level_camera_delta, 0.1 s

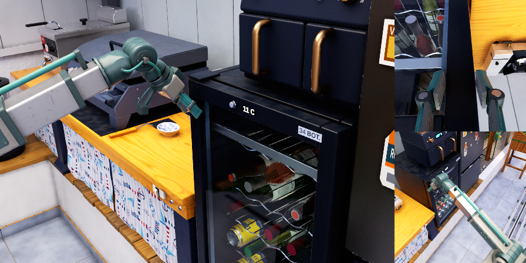R -39 430 1121, 50 79 37, -59 0 80, 42. Base. Camera 981, -2 41 91, 100 5 0

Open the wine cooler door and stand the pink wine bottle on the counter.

R476501480500492500490 B500500500
